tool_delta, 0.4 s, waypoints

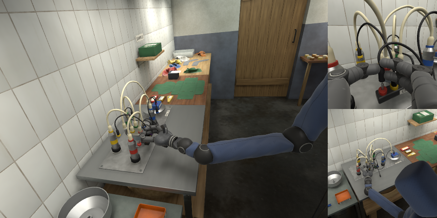R -173 566 828, -80 1 61, 60 12 79, 3, tips 0 -16 159, 15 4 160, -15 14 161. Base. Camera 701, -5 47 88, 99 12 0

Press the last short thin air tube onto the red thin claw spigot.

R492501500500500497497t500512493i500492495m500490495 B500500500
